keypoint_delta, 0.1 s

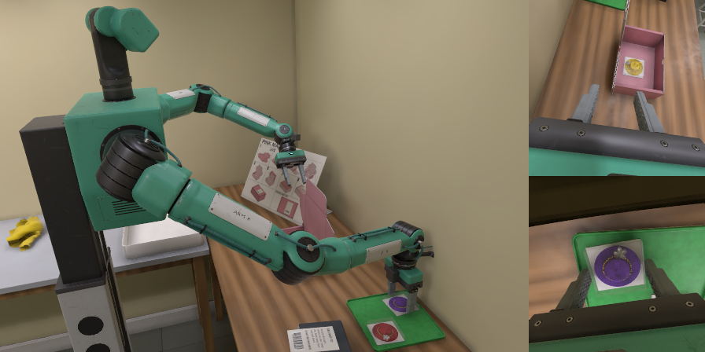R 354 782 933, 0 100 -1, 32 -1 -95, 76. L 91 587 1387, 18 70 -69, -97 0 -26, 50. Base. Camera 807, -2 37 93, 100 5 0

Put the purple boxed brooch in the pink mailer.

R500500500502500496499500505 L500500500 B500500500
